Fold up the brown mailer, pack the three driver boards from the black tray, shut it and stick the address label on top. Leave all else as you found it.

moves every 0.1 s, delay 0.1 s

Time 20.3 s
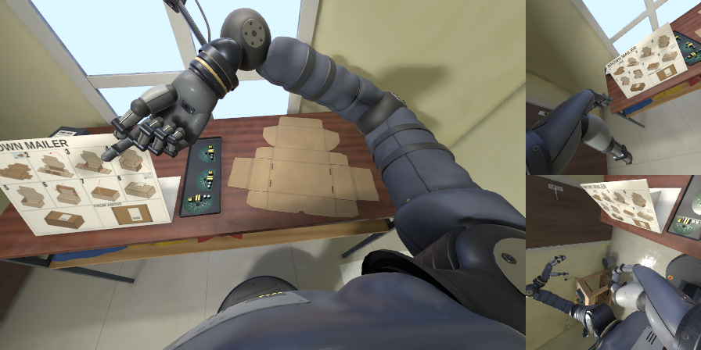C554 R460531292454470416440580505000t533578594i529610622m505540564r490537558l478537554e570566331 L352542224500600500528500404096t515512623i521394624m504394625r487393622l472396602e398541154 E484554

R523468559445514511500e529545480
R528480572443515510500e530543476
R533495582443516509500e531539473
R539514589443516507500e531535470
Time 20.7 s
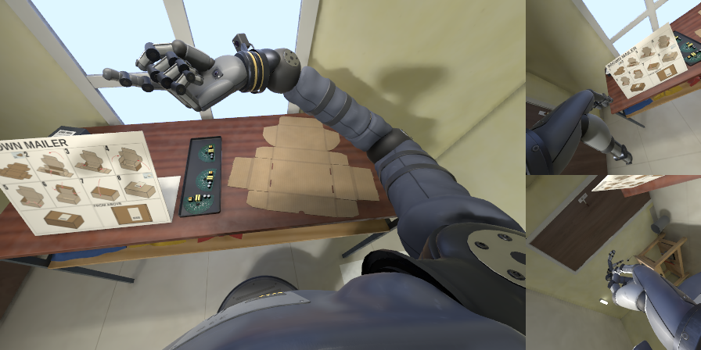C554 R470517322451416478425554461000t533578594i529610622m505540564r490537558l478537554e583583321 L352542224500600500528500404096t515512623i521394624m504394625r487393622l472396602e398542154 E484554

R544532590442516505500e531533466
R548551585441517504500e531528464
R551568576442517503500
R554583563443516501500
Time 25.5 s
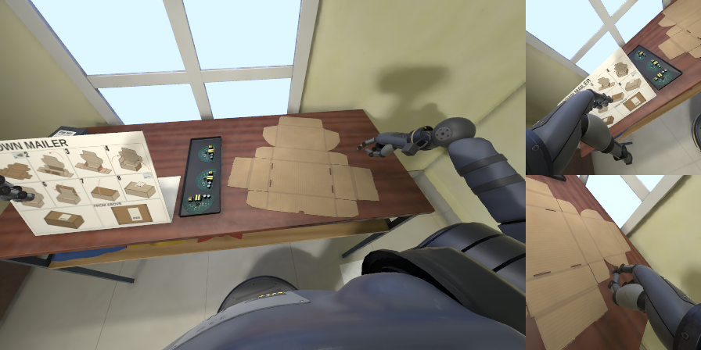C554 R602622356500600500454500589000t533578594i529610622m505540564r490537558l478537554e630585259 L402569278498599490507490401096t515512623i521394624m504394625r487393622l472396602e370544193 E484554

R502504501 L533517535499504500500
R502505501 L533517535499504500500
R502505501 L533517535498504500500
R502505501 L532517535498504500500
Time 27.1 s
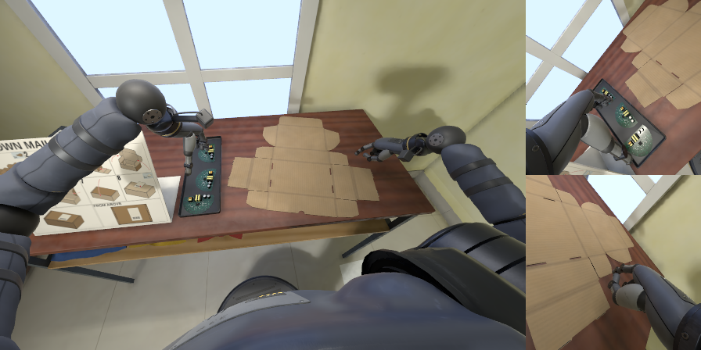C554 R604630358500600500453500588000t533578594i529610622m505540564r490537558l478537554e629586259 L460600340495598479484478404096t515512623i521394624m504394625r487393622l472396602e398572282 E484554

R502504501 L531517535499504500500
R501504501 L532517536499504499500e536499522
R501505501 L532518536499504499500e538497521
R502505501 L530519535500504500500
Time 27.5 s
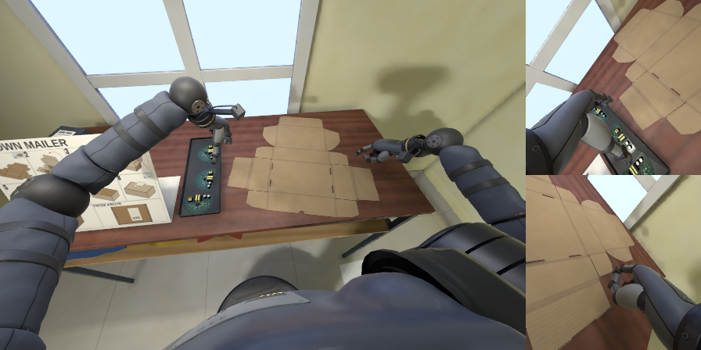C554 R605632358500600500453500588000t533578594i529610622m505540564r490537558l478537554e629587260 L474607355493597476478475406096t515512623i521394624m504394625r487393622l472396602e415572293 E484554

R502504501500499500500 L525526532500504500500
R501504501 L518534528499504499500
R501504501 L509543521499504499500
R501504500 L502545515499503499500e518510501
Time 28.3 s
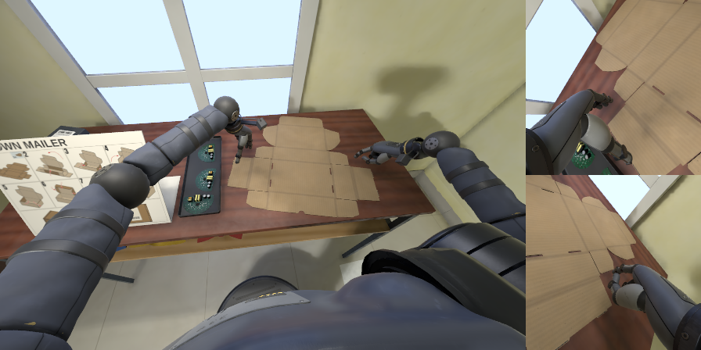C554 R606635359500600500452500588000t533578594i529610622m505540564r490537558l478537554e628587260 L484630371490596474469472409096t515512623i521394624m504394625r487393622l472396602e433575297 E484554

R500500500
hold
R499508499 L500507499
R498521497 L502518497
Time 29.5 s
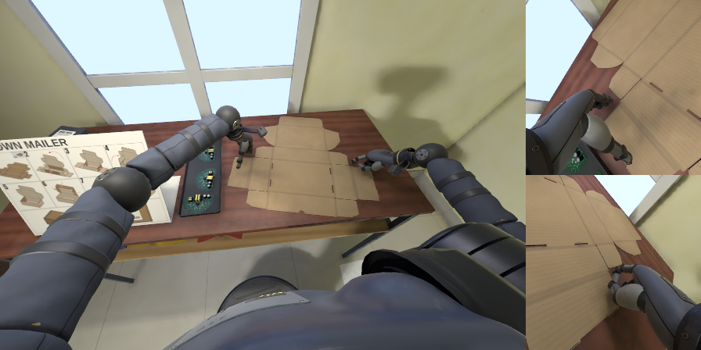C554 R605644358499600501452499588000t533578594i529611621m505540564r490537558l478537554e626592259 L485636370491596474469472409096t515512623i521394624m504394625r487393622l472396602e433577297 E484554

hold
Ri500498501 Le502506497
Ri500497501 Le506514495
Le508517494
Ri500497501 Le508516494
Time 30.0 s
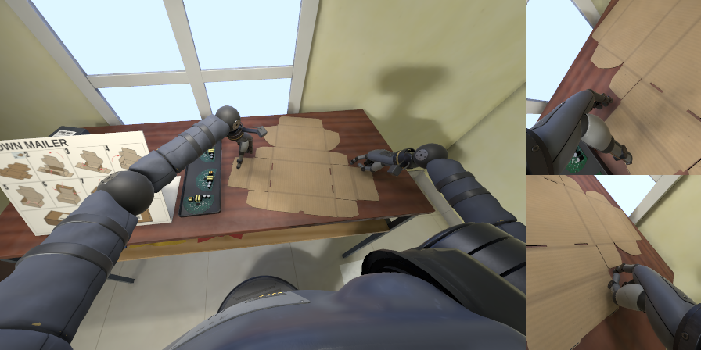C554 R605644358499600501452499588000t533578594i529611621m505540564r490537558l478537554e626592259 L485636370491596474469473409096t515512623i521394624m504394625r487393622l472396602e435582295 E484554

Ri500497502 Le509514495
Ri500496502 L500501500500500500500
Ri500497502
hold
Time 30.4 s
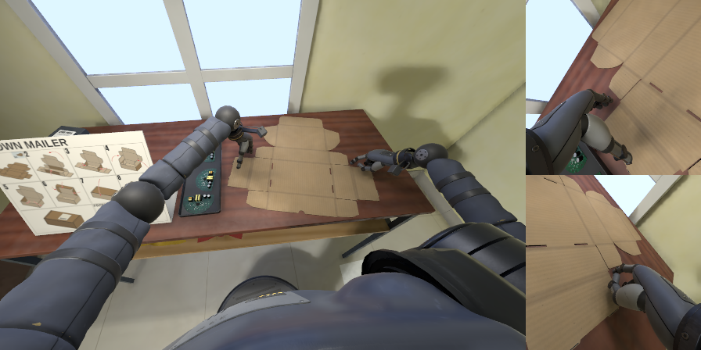C554 R605644358499600501452499588000t533578594i529610621m505540564r490537558l478537554e626592259 L485636370491596474469473409096t515512623i521394624m504394625r487393622l472396602e437586294 E484554

L500500501
Ri500498501
Ri500499500
R498503498 L500504500
R497502497 L501508499
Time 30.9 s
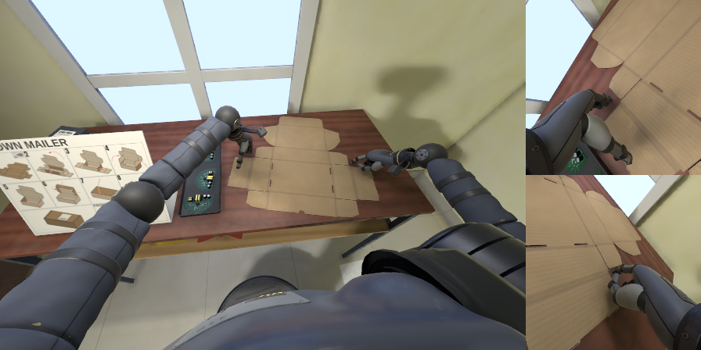C554 R605644358499600501452499588000t533578594i528611621m505540564r490537558l478537554e626592259 L485637370491596474469473409096t515512623i521394624m504394625r487393622l472396602e437586294 E484554

R496501496i501497501 L501508495
R495501494 L501505491e491502497
R497502493499498500500 L500504485499499500500e486504495
R500502492500495500500 L500504479e485509493
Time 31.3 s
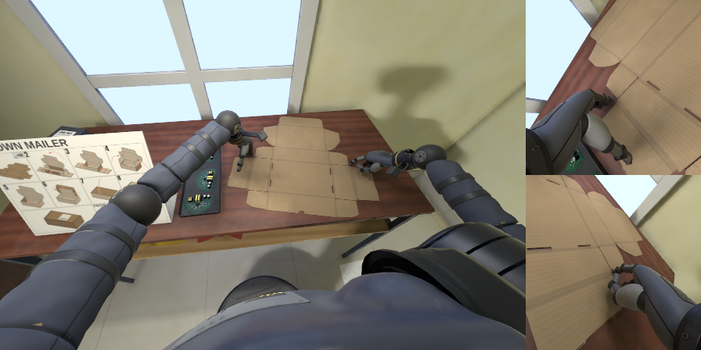C554 R604644356499600501452499588000t533578594i528610621m505540564r490537558l478537554e626592257 L485638367492597475470474408096t515512623i521394624m503391624r487393622l472396602e434588292 E484554

R503502491501492501500i501496501 L500504475498498500500m501503501e484512490
R504503489501490501500 L500504471498496500500m501504501
R505503487501488501500 L500504465498496500500m501505502
R505503484501486502500 L500504459498495500500
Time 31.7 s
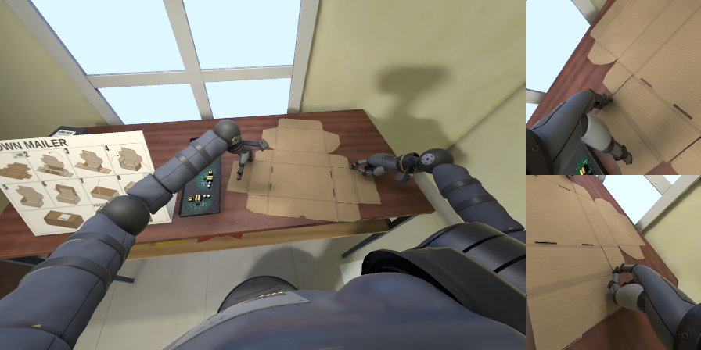C554 R605644351497600504440495580000t533578594i529610621m505540564r490537558l478537554e626592254 L485638355493597476474475407096t515512623i521394624m504391624r487393622l472396602e426594287 E484554

R505503483501484502500 L501504455497495501500m501506502
R505503483502483502500 L502504453497495501500
R505504483502483502500 L502504453497494500500m501506501
R504504484501484502500 L502504455497494500500e489512484
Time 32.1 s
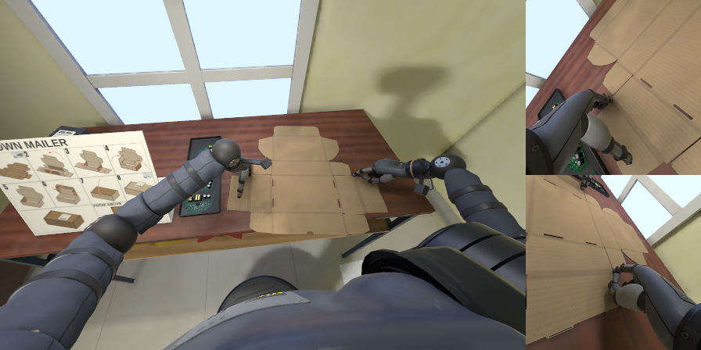C554 R607645345492599506423490563000t533578594i529609621m505540564r490537558l478537554e625594251 L486638336496597475482475405096t515512623i521394624m504393625r487393622l472396602e419601279 E484554

R503503486501486502500i501498501 L502504459497495501500m501505501
R502503488501487501500 L502504465497496501500
R501503490500489501500 L502503471497497500500m500504501
R501502492500491501500 L502503475497498500500
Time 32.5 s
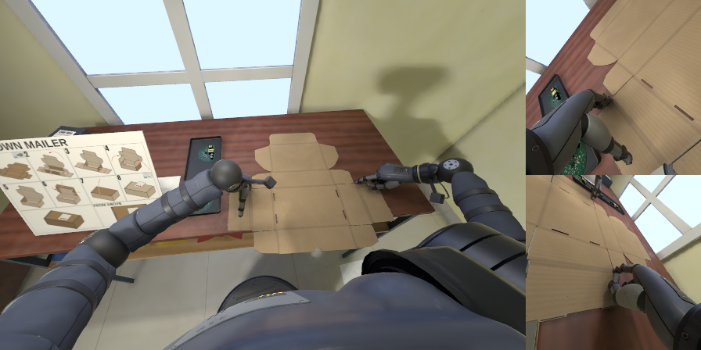C554 R608646340488599507413486548000t533578594i529610621m505540564r490537558l478537554e625594251 L487638321497597475489475404096t515512623i521394624m505395625r487393622l472396602e416605273 E484554

R501500499500493503500 L511496482500500500500m500503501
R503496508500495506500 L526487489503503499500
R503495515500496508500 L539486492505505499500m500499500
R503496518501496508500i499501500 L548494489506505499500m500497499
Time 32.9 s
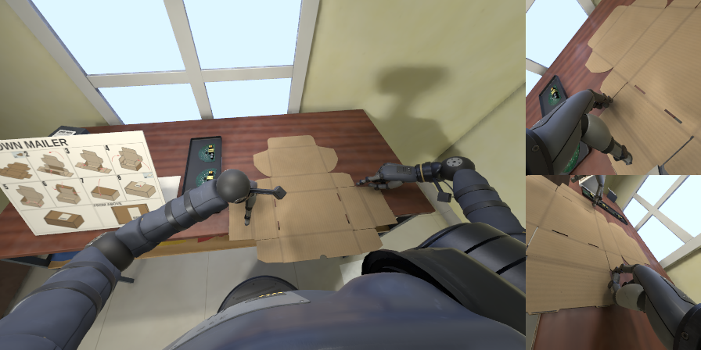C554 R608645342479598506411479540000t533578594i530608622m505540564r490537558l478537554e625594257 L497634316498598480486480403096t515512623i521394624m504397626r487393622l472396602e422606275 E484554

R501499519501496508500i499502499 L551501486507504499500m500497499e535504509
R498501519501497508500 L551502486507504499500e536502508
R497502520501497508500 L550501487507504498500m500499500e536498510
R497504521501497508500 L550502486507505498500e536498508
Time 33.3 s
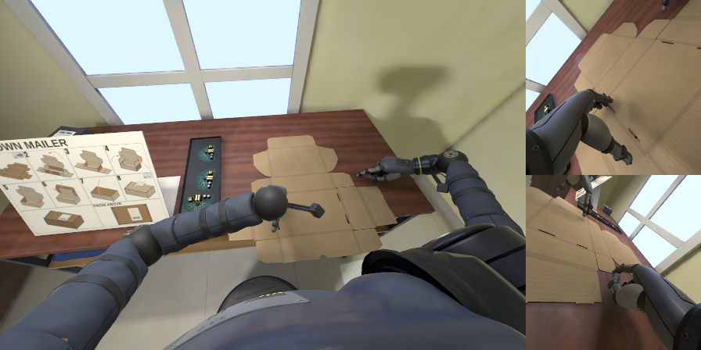C554 R607645351467594506412467535000t533578594i529609621m505540564r490537558l478537554e621596270 L520635310498600490479490403096t515512623i521394624m504394625r487393622l472396602e438607279 E484554

R498505521500497508500 L549507489507505498500e537500503
R497504521500496509500 L548514493507504498500e536502498
R497502514501497506500 L533513497505503499500
R498501506
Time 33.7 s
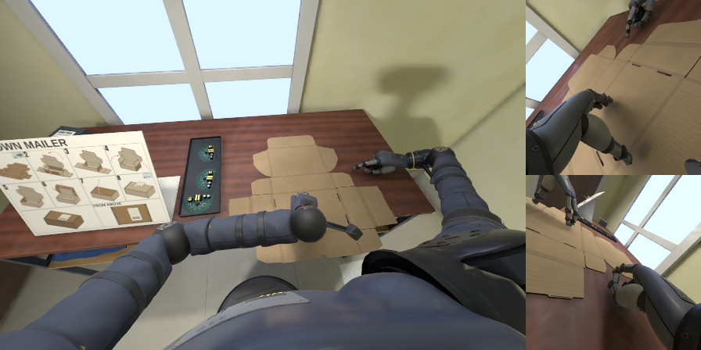C554 R606647359455589505416456530000t533578594i529609621m505540564r490537558l478537554e614595286 L539639307499600500473500404096t515512623i521394624m504394625r487393622l472396602e453607279 E484554

hold
L499499499
L500500500
L498505503
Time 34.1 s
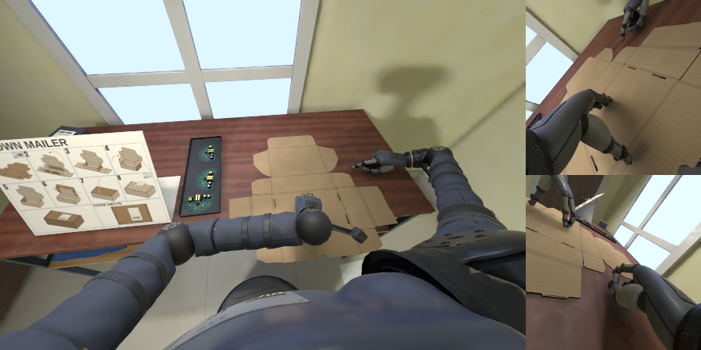C554 R606647359456589505415456530000t533578594i529609621m505540564r490537558l478537554e615596286 L540639307500600500473500404096t515512623i521394624m504394625r487393622l472396602e453607279 E484554

L496512506500501500500
L496510503505501500500e495506494
L497505498512500501500e499511488
L499503496515500502500m499499500e501514484
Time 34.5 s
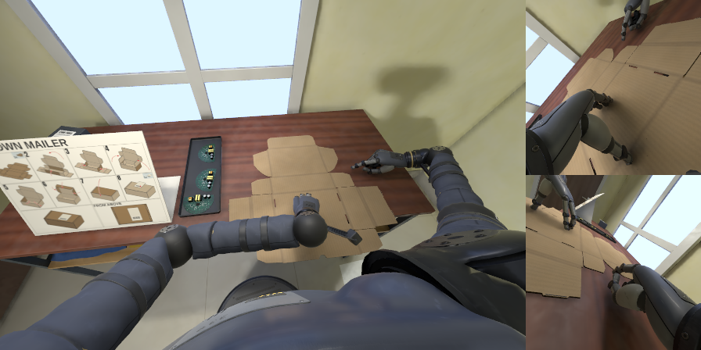C554 R606647359456590505415456530000t533578594i529609621m505540564r490537558l478537554e615596286 L539642309500600509472509404096t516513623i521394624m505394625r487393622l472396602e452610277 E484554

L500503496517500502500e502515483
L499504496517500502500e501515482
R499500500 L499504496517500502500e501515482
R486500501500498501500 L499504496516500502500t500498501e501514481
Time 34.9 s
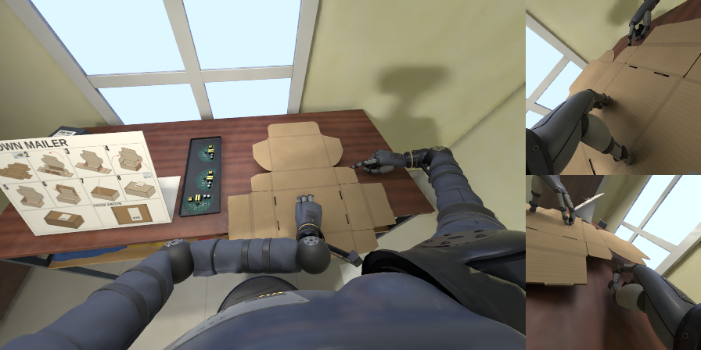C554 R606647359456589505415456530000t533578594i529609621m505540564r490537558l478537554e614596286 L539641308497594533472531409096t515513623i521394624m504393625r487393622l472396602e453616270 E484554

R467501501500496501500 L499505496516500502500e500513481
R456502501500495501500 L498505498512500502500m500500501e499509486
R453502501500494502500 L498505500
R454502502501494502500 Lt501499500m500501501
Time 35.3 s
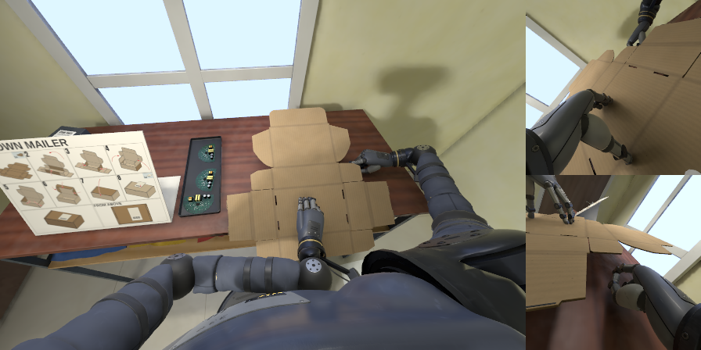C554 R589647359454589502414455524000t533578594i529609621m505540564r490537558l478537554e611601284 L539641307495588548471544415096t515512623i521394624m504392625r487393622l472396602e453619264 E484554

R455502502501495502500e491511499 Lm500502500
R468501501500496501500
R487500501
R498500501 Lm500503501
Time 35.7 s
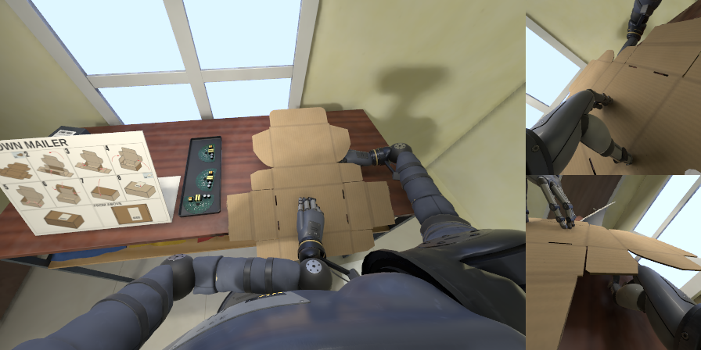C554 R575647360453588500413454519000t533578594i529609621m505540564r490537558l478537554e609604283 L539641307495588548471544415096t515513623i521394624m504392625r487393622l472396602e453619264 E484554

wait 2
Lt502498501m500503501
hold
Lm500504501
Lt502497501
L498505502499499500500
R500499500501499501500 L498505504492499499500
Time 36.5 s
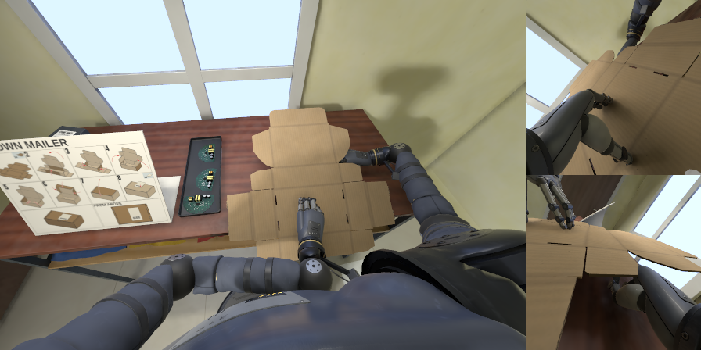C554 R575647360452588500414453519000t533578594i529609621m505540564r490537558l478537554e609604283 L539641307495588547471544415096t515513623i521394624m504393625r487393622l472396602e453619264 E484554

R499498500503497501500 L498506507485500499500t502496501
R499497501503497501500 L498508508483500499500m500504500e499497504
R499497501503497501500 L497509507482500498500e499494509
R499497501503497500500i500501500 L497511507481500498500t502495501m501504501e499494509
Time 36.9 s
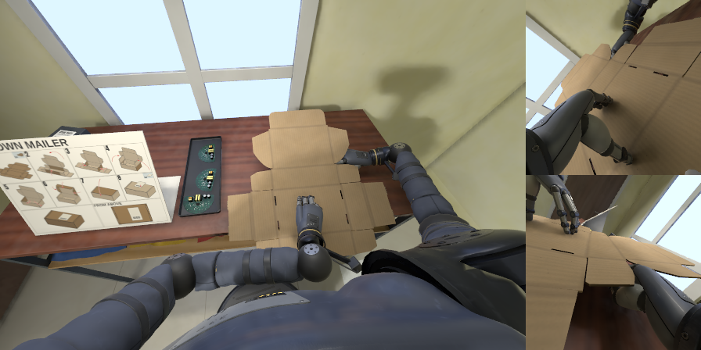C554 R575647359451587501414451514000t533578594i529609621m505540564r490537558l478537554e608604284 L539641308497596529472527408096t515512623i521394624m503393624r487393622l472396602e453618266 E484554

R500496501503497500500t499500500 L498513507480500499500e499493511
R500495502503497501500 L498515505479500499500e499490514
R500493501503497501500t499501500i500502499 L498516504480500499500m503505503e498490514
R498488495502495502500i500503499 L499515502486500500500t501497500m504506503e499494508
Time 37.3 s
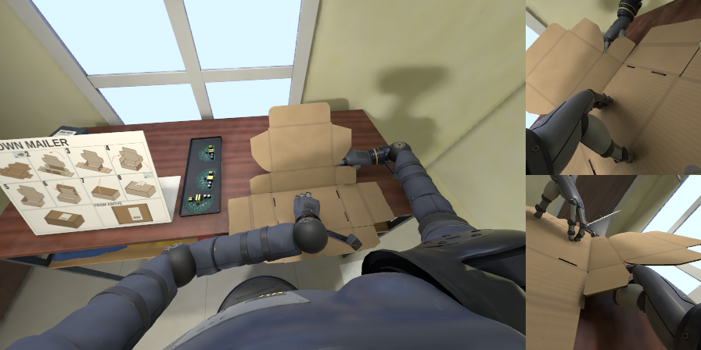C554 R575645360450587503414450507000t532578594i529608622m505540564r490537558l478537554e608604285 L539642310501600504472504404096t516511623i521394624m501392623r487393622l472396602e453614273 E484554

R498484489500492502500 Lm504506504
R498485485500491503500t501500500 Lt500499500m505505504
R499488483500492502500 Lt499502500
R500489482500491496500i501501499 Lm505506504
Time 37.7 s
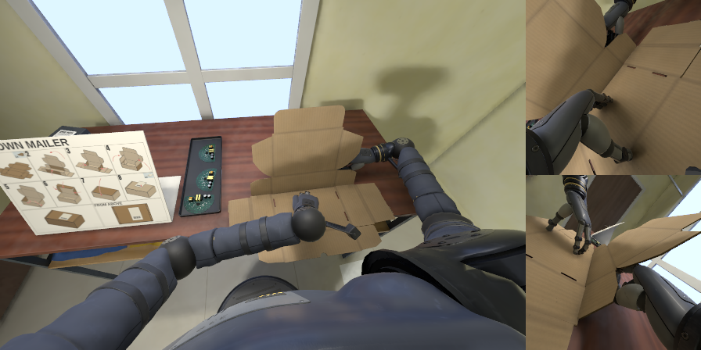C554 R574639354447585499416447497000t533578594i528611621m505540564r490537558l478537554e611603283 L539642310502600501473501404096t517509623i521394624m502393624r487393622l472396602e453613273 E484554

R502489483500490490500 Lt498501500m506505505
R503490481501491488500i501500500 Lt498500500
R504493484501494490500i500499501 Lt499499500m506505504
R506501499500503498500t501501498 Lt499500500
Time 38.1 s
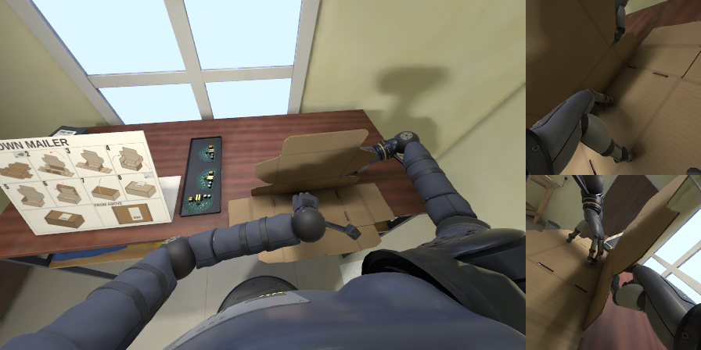C554 R575634346460591494410459485000t532577595i529611621m505540564r490537558l478537554e617599279 L539642310502600502473502404096t515509623i521394624m503394626r487393622l472396602e454613273 E484554

R508508515500511506500t501501498 Lt500502500
R511514521499514510500i500499500 Lt500503500
R514516522499514509500 Lt500503499
R519517521500513506500 Lm506505502
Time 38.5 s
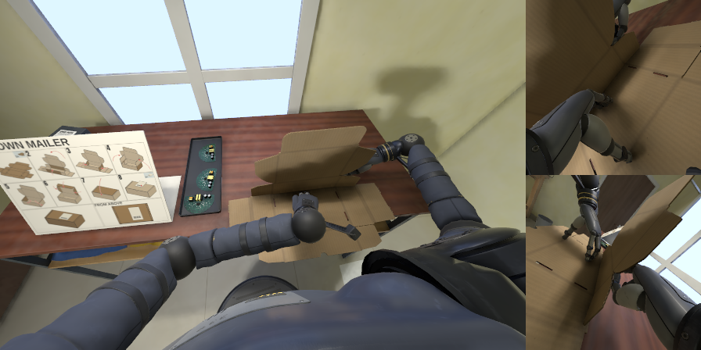C554 R578637351452588499412452499000t533579593i529610622m505540564r490537558l478537554e614602279 L539642310502600502474503404096t515511623i521394624m503394626r487393622l472396602e454613273 E484554

R526515521500511503500t500499501
R532514520500509499500t500499501 Lt500501500
R537513518500508497500t500499501
R541511510499508496500t500500501 Lt500500501
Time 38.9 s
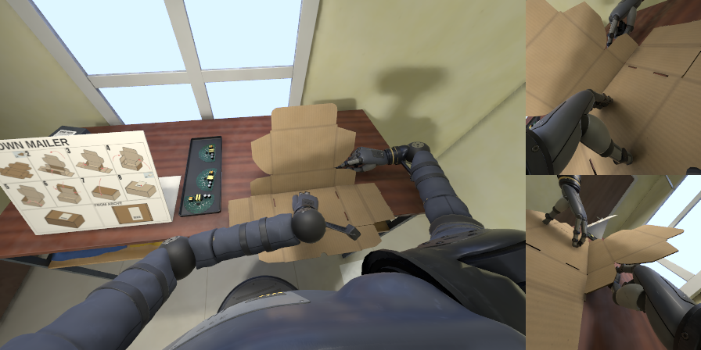C554 R589642359450587507414450512000t533578594i529610621m505540564r490537558l478537554e612600285 L539642310502600502474503404096t515513623i521394624m504394625r487393622l472396602e453613273 E484554

R542508501499508496500
R538508490499508496500
R531508484499507496500e516494479
R518506489
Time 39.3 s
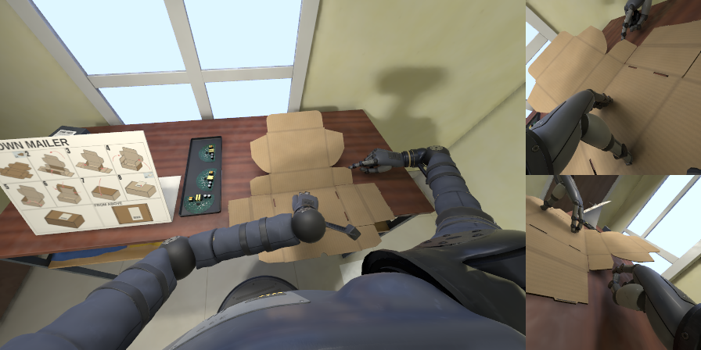C554 R606646357456589511414455523000t533578595i529610621m505540564r490537558l478537554e617596281 L539642310502600502474502404096t515512623i521394624m504394625r487393622l472396602e453613273 E484554

R507503498500501499500
hold
hold
Lm506505503
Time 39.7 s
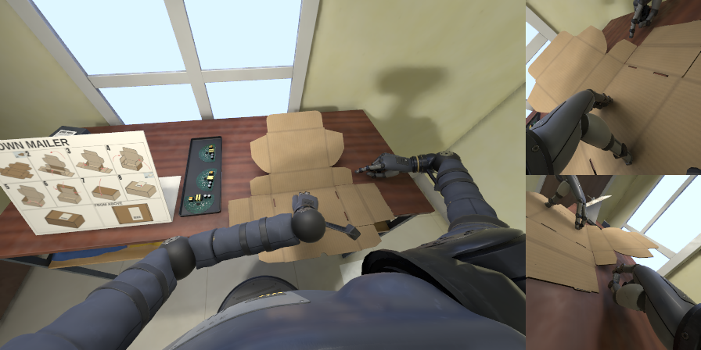C554 R609646355458590512414456525000t533578595i529610621m505540564r490537558l478537554e618596280 L539642310502600502474502404096t515512623i521394624m504394625r487393622l472396602e454613273 E484554

hold
R501503503 Lt500499500
R501504503
hold
Lt499500500
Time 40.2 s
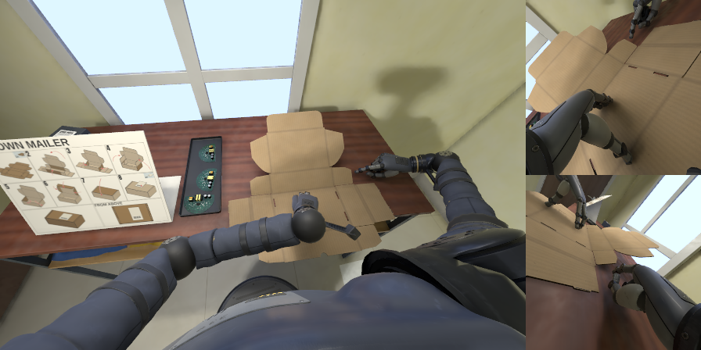C554 R609647356458590512414456525000t533578595i529610621m505540564r490537558l478537554e618596281 L539642310502600502474502403096t515512622i521394624m504393625r487393622l472396602e453613273 E484554

R502502502 Lt499501499
Lt499502499
R498502503 Lt499503499
R487503505500498500500 Lt500500501
R478504505500495500500
R477502502500494500500 Lt501499501m506506503
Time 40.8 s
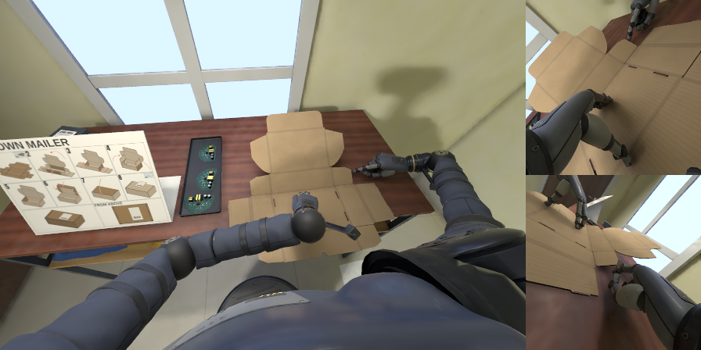C554 R603647357458590511413456522000t533578595i529610621m505540564r490537558l478537554e616598281 L539642310502600502474502403096t515513623i521394624m504393625r487393622l472396602e453613273 E484554

R482498495499495500500
R490495485499495501500
R493494478500495500500i504509497 Lt500499501
R492494475500495499500
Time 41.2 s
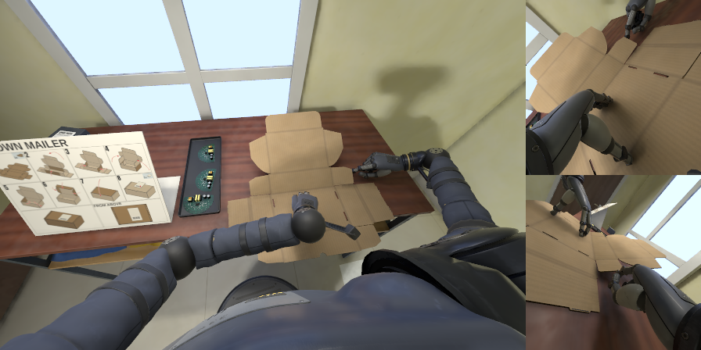C554 R598645351456590508412456516000t533578595i527607622m505540564r490537558l478537554e618599275 L538642310502600502474503403096t515513623i521394624m504394625r487393622l472396602e453613273 E484554

R493490480500496500500i504505498 L500516497m506504503
R490490484500496502500i505504498
R485491489500496503500
R479492494500497504500i502502499e501502492
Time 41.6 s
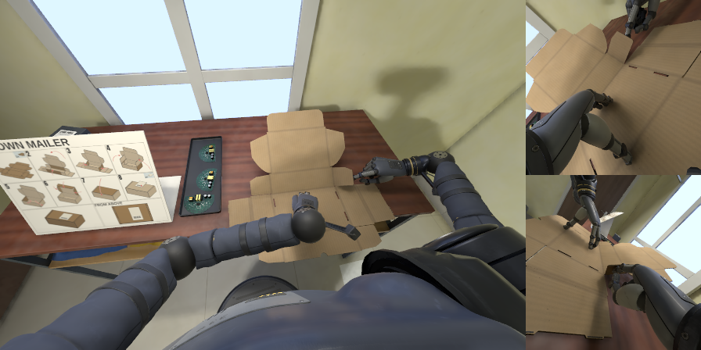C554 R593640343455589506412454511000t533578595i531612621m505540564r490537558l478537554e620599267 L539642310502600502474502403096t515512623i521394624m504393625r487393622l472396602e453613273 E484554

R475495498500498505500i501501499
R474501501500501506500i500501500
R474505503500503505500 Lm505506502
R475509504500505503500i499500500 Lt501500500
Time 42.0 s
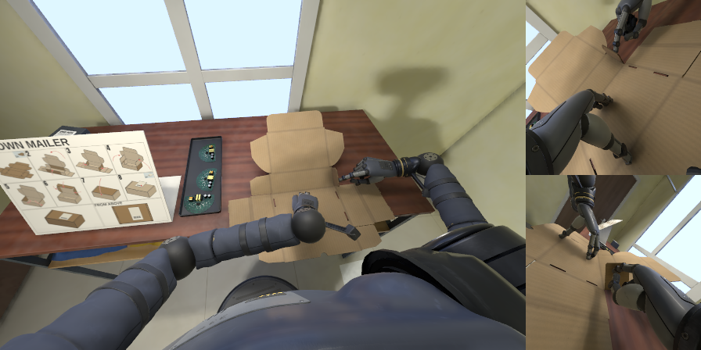C554 R581638342449586507415448511000t533578595i531612621m505540564r490537558l478537554e618603264 L539642310502600502474503403096t515512623i521394624m504393625r487393622l472396602e453613273 E484554

R485509503500506502500i499500500
R513504498501506502500i498500500
R538498492501507502500 Lt500501499
R546497485501507503500i499499500 Lt500503498
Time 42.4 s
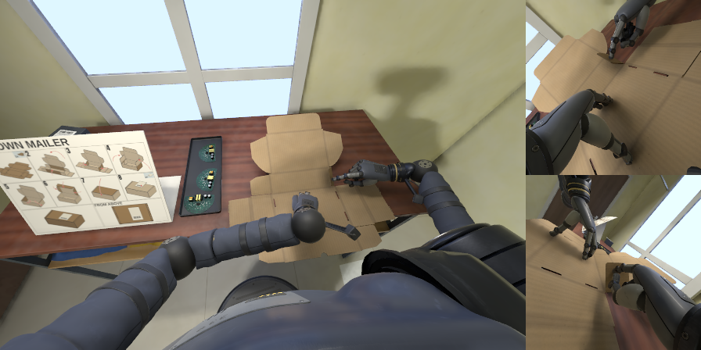C554 R585639341447584513418446519000t533578595i529612621m505540564r490537558l478537554e618604258 L539642310502600502474502404096t515512622i521394624m504393625r487393622l472396602e454613273 E484554

R541500477501507503500 L501512500493503502500t499504498m505506503
R529504465501507502500i500499500e502497461 L500502508495507502500t499501500e494486516
R519507456500507502500e497499452 L500494514498511502500t500498502e489480523
R513508453500507502500e491500451 L501495512498514501500m503502502e489484517
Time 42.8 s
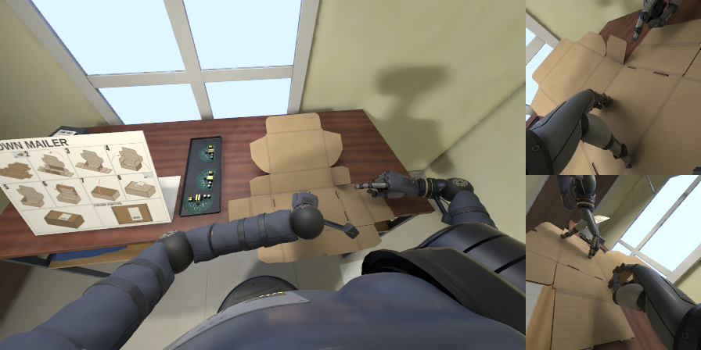C554 R598640326446582520423442527000t533578595i529610621m505540564r490537558l478537554e617603241 L538641313500600502466502406096t515514622i521394624m509399627r487393622l472396602e450608278 E484554

R508508451501507503500e486500452 L501497507498516500500m500497499
R500508450501506503500 L501498504499517500500m498496498
R492509451501506502500 L502499504499518500500m498496498
R488510452501507502500 L502500505499518500500m496497499
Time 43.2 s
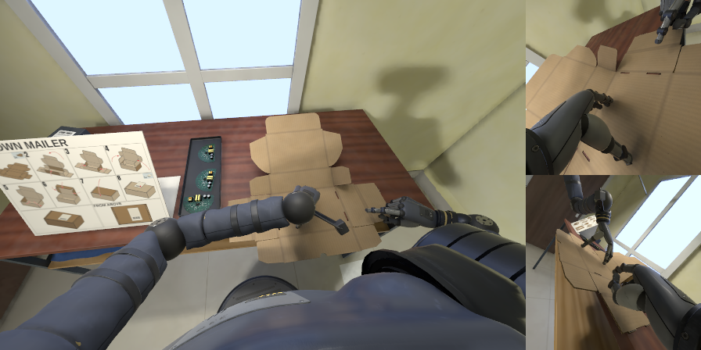C554 R599643305446579527428439534000t533578595i529610621m505540564r490537558l478537554e609603219 L539640315499600500443500418096t515513623i521394624m507395626r487393622l472396602e446604282 E484554

R486510452501507503500 L502500505499517499500
R485509452500506503500e470493458 L502500504500517499500
R484511454500506502500e469491462 L502500504500517499500
R481517459501507502500e466495469 L502501505500517500500
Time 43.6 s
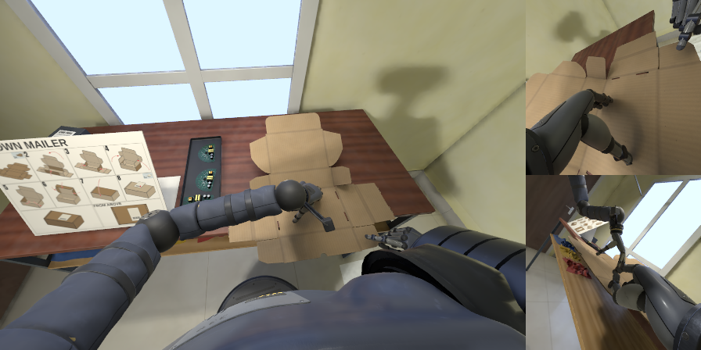C554 R592648284446577534434437540000t533578595i529610621m505540564r490537558l478537554e595601200 L540640317500600500424500435096t515513623i521394624m504394626r487393622l472396602e443600285 E484554

R477524467501507503500 L502501505500517500500
R473533480501507503500 L502501505500517500500
R475534491501505502500 L502500504500517500500
R485520497500503501500 L503500504500517500500
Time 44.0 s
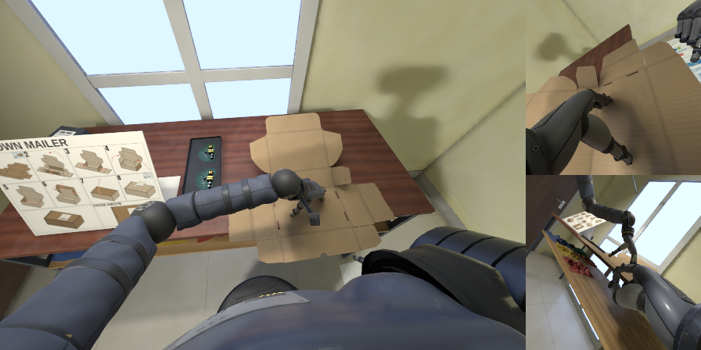C554 R582660274448574541441433545000t533578595i529610621m505540564r490537558l478537554e580603194 L541640319500600500409500458096t515513623i521394624m504394626r487393622l472396602e442596289 E484554

L503501505500516500500
L503500505500516500500
L502501504500515499500
L501507502500509499500
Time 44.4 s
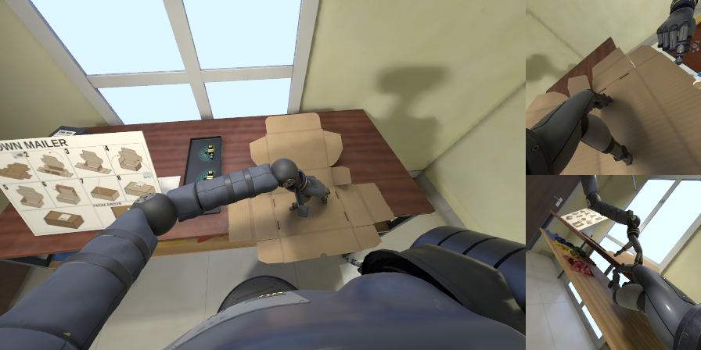C554 R580661274448575541442433546000t533578595i529610621m505540564r490537558l478537554e579604194 L542640321500600500402500481096t515513623i521394624m504394626r487393622l472396602e444592291 E484554

R498500503 L500513500
R490500512500501500500 L500515500
R485497518500502501500 L498517500
R488487515500502501500 L498517500t500499500
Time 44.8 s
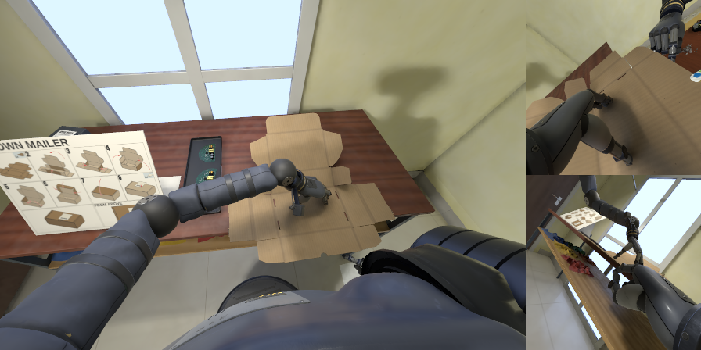C554 R577661279448574542442433547000t533578595i529610621m505540564r490537558l478537554e578605196 L544642322503600502401504483096t515514622i521394624m504395625r487393622l472396602e445594291 E484554

R494478510500502500500
R497472508i499501500 Lt500497501m500497501
R498470510
R498471516499500500500e508492496 Lt500495502m501496502
